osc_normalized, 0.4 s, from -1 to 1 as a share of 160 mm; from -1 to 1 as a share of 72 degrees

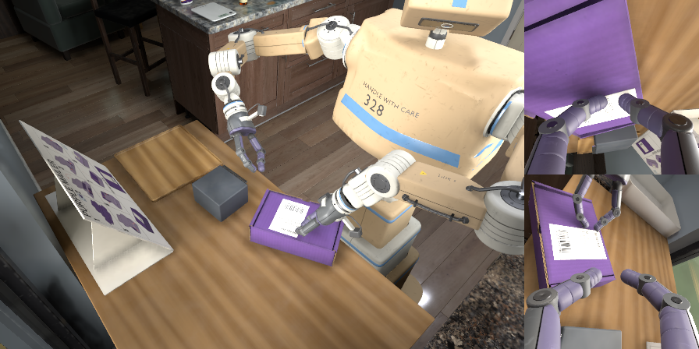R 419 -167 178, 24 83 -50, 82 10 57, 20, tips 0 -19 146, 0 17 147. L 406 1 83, 26 -47 -85, 96 25 15, 11, tips 0 15 146, 0 -12 146. Base. Camera 851 359 830, -46 -54 -71, -76 65 1

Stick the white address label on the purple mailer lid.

[-0.004, 0.001, 0.002, 0.000, 0.000, 0.000, 0.69, 0.000, 0.000, 0.000, 0.000, 0.000, 0.000, 0.186, 0.048, 0.011, 0.000, 0.000, 0.000, 0.63, 0.000, 0.000, 0.000, 0.000, -0.007, 0.001, 0.000, 0.000, 0.000]
